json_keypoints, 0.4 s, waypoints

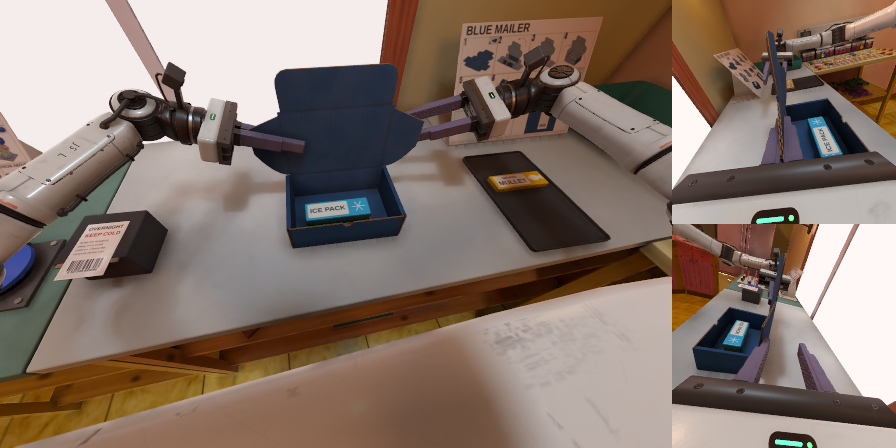R 551 -284 158, 24 92 -30, 97 -20 15, 52. L 548 -35 156, -7 -95 -31, -100 9 -4, 2. Base. Head -14 54. Camera 141 -17 429, 57 -14 -81, -23 -97 0
{"right": {"points": [521.7, -394.5, 193.8, 515.8, -276.5, 152.3, 585.4, -291.1, 163.2]}, "left": {"points": [556.4, 78.4, 192.9, 536.5, -34.3, 155.3, 558.6, -36.3, 156.1]}, "base": [0.0, 0.0, 0.000], "head": [-0.237, 0.942]}

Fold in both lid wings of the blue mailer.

{"right": {"points": [506.0, -355.5, 190.7, 485.1, -238.5, 151.3, 556.7, -246.2, 156.5]}, "left": {"points": [556.5, 78.1, 192.9, 539.5, -35.0, 155.4, 559.4, -36.5, 156.1]}, "head": [-0.239, 0.941]}
